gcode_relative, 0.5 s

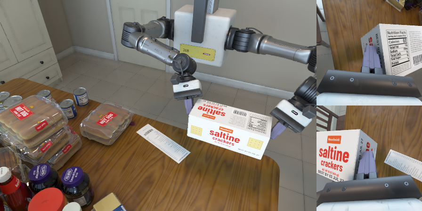R 641 160 231, 63 41 -66, 29 -91 -30, 0. L 640 431 232, 63 -41 -66, -28 -91 29, 0. Base. Camera 1218 330 723, -70 -36 -62, -45 89 -1

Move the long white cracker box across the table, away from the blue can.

T1 G91 G1 X3.3 Y1.9 Z-0.2
T2 G91 G1 X3.3 Y1.9 Z-0.2 A0.0 B0.0 C0.0 S0.2
M100 (base) -0.4 -0.3 0.0
